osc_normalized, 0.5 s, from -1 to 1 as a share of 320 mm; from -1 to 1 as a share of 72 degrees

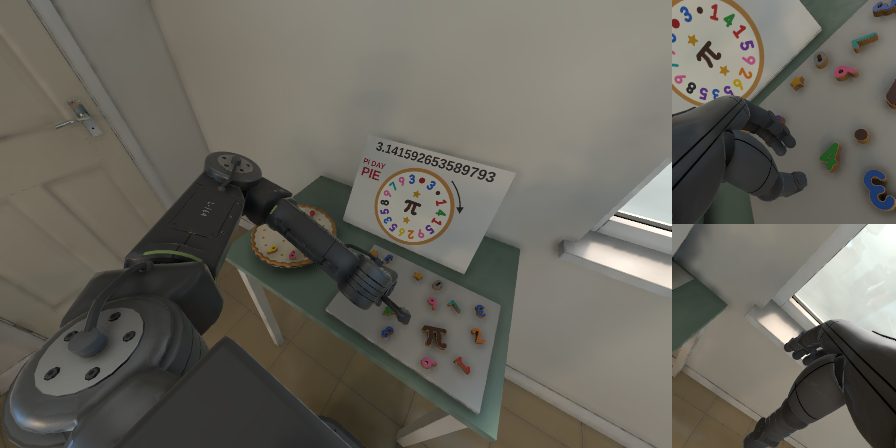R 522 -318 327, 0 0 -100, 100 0 0, 81, tips 13 -10 103, 18 89 104, 3 90 105, -11 90 102, -24 88 86. L 418 116 71, -1 0 -100, -100 0 1, 25, tips 13 -21 105, 20 -58 105, 6 -58 106, -8 -33 55, -18 -33 50. Base. Camera 122 46 583, 59 41 -69, 57 -82 0

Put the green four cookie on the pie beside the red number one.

[-0.001, -0.002, 0.000, 0.000, 0.000, 0.000, -1.00, 0.000, 0.000, 0.000, 0.000, 0.000, 0.000, 0.000, 0.000, 0.000, 0.000, 0.000, 0.000, 0.000, 0.000, 0.000, 0.003, -0.033, -0.052, -0.001, -0.004, 0.067, 0.38, 0.000, 0.000, 0.000, 0.000, 0.000, 0.000, 0.000, 0.000, 0.000, 0.000, 0.000, 0.000, 0.000, 0.000, 0.000, 0.000, 0.000, 0.000]
